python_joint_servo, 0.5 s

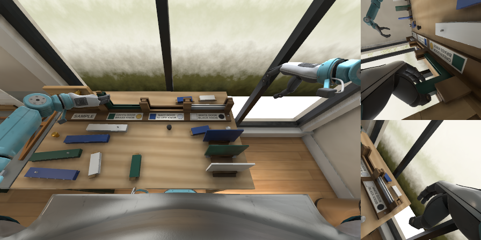R joints 24 54 5 120 65 -78 3, 483 -344 261, 19 7 -98, 91 37 21, 48, tips 15 15 124, 23 78 125, 6 79 126. L joints 24 55 -17 78 114 -47 -135, 574 403 122, 84 0 -54, -1 100 -2, 34, tips 15 -23 125, 24 -72 126, 6 -70 125. Torso joints 328. Base. Head 0 56. Camera 132 0 571, 56 0 -83, 0 -100 0
right.servo_j([0.423, 0.951, 0.095, 2.086, 1.131, -1.366, 0.058])
right.gripper.move(0.048)
right.move_thumb(0.015, 0.015, 0.124)
right.move_index(0.023, 0.078, 0.125)
right.move_middle(0.006, 0.079, 0.126)
left.servo_j([0.426, 0.962, -0.291, 1.368, 1.984, -0.813, -2.361])
left.gripper.move(0.034)
left.move_thumb(0.015, -0.023, 0.125)
left.move_index(0.024, -0.072, 0.126)
left.move_middle(0.006, -0.070, 0.125)
torso.move(0.328)
base.move(0.000, 0.000, 0.000)
head.move(0.000, 0.978)

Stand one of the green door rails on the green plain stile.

right.servo_j([0.422, 0.951, 0.095, 2.086, 1.131, -1.366, 0.057])
right.move_index(0.024, 0.078, 0.125)
left.servo_j([0.351, 1.023, -0.262, 1.461, 2.003, -0.773, -2.317])
left.gripper.move(0.044)
left.move_thumb(0.015, -0.018, 0.124)
left.move_index(0.024, -0.078, 0.126)
left.move_middle(0.006, -0.076, 0.125)
